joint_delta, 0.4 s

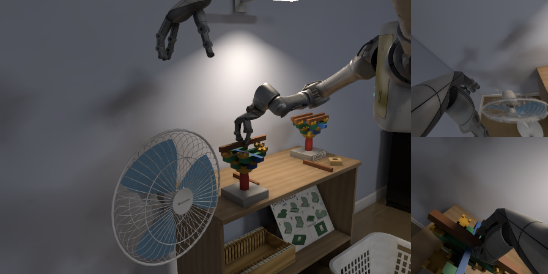R joints 40 50 -59 123 22 -101 101, 591 -241 257, 2 0 -100, 84 -54 2, 13, tips 16 34 134, 25 63 136, 7 63 135, -11 46 60. L joints -50 136 71 116 92 -63 63, 600 271 629, 0 0 -100, -100 0 0, 104, tips 9 10 133, 25 -112 135, 6 -113 135, -11 -113 131. Torso joints 887. Base. Camera 272 1029 629, 35 -90 -26, -94 -35 -5

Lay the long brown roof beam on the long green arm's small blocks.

R493498491492486511507488t500521493i498489496m499491495r500499500
